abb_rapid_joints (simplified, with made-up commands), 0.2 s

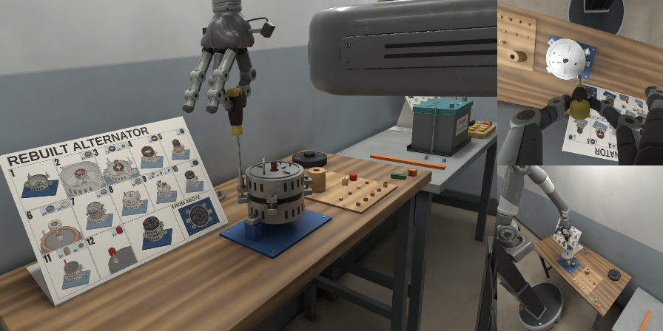R joints 34 23 11 125 -17 37 -112, 450 -173 313, 0 0 -100, 8 100 0, 25, tips 0 -26 174, 30 115 164, 0 23 176, -30 114 166. Torso joints 983. Base. Camera 21 530 433, 47 -82 -31, -88 -48 -7
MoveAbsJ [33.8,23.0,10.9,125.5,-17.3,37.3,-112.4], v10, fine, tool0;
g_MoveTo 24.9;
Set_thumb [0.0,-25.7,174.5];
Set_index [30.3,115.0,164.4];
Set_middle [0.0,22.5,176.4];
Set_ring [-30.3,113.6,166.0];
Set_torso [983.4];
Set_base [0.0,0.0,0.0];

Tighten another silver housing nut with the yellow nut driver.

MoveAbsJ [27.3,22.4,3.6,125.5,-11.9,37.2,-93.5], v150, fine, tool0;
g_MoveTo 10.3;
Set_thumb [0.0,4.3,160.6];
Set_index [30.3,107.0,169.4];
Set_middle [0.0,-22.0,151.4];
Set_ring [-30.3,105.6,171.0];
Set_base [0.0,-0.1,0.0];
